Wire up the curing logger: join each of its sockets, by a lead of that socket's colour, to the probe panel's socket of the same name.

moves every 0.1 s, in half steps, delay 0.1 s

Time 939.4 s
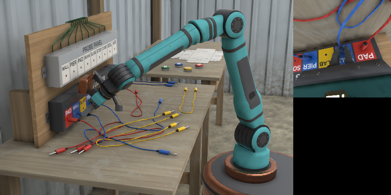C517 R432644649432571519474500404015

R487498506
R487498506
R483500507
R483500507
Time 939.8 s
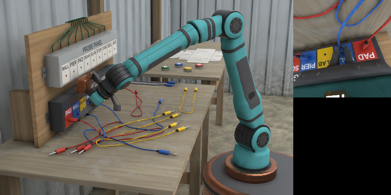C517 R430644650433571519474500404015

R481500507
R483500507
R483500507
R481500507
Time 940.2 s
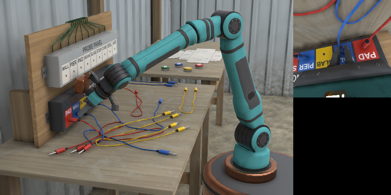C517 R429644650433572519474501404015

R501498502500500500500
R501498502499500502500
hold
hold
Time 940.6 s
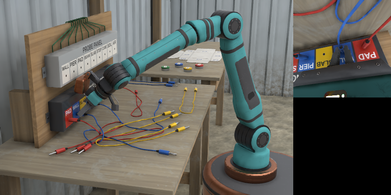C517 R429645650433572518474500403015

R499498504
hold
hold
R501498504
R505498503
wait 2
R502496501500500500500
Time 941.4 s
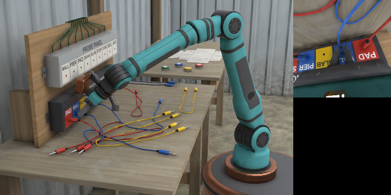C517 R429645650432571518474500403015

hold
hold
hold
R502496501500500500529
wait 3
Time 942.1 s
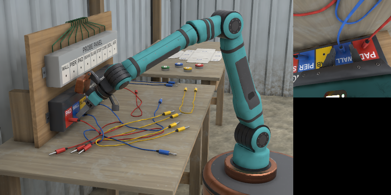C517 R429644650432571518474500403044

R505492503500502500500
R521478501500510500500
R544458503499522498500
R580444511499546496500
R613442524496572493500
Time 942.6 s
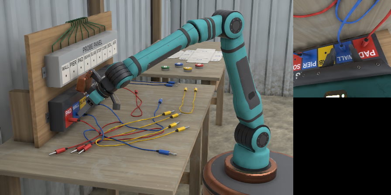C517 R433641650434572523466500406044

R637456540494594491500
R650476553492604490500
R654492567491610492500
R657502575491612492500
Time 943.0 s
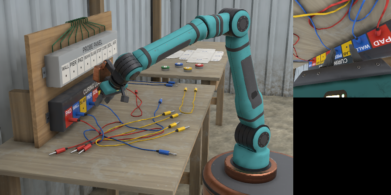C517 R457634657458576550422499437044

R660508585490612493500
R660514588489612495500
R661516590488610497500
R655518588490608499500
